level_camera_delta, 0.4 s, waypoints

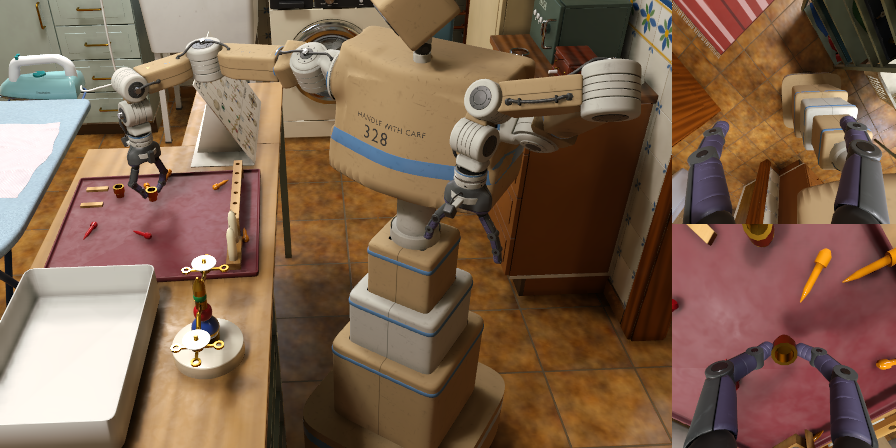R -509 1029 1603, 0 100 1, 70 0 72, 23, tips 0 -20 146, 0 20 146. L 238 853 1119, 0 100 0, -84 0 54, 126, tips 0 75 146, 0 -74 147. Base. Camera 1894, -1 58 81, 100 1 0

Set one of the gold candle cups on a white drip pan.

R509471416500470500485t500516494i500477491 L500500500500500500500 B500500500
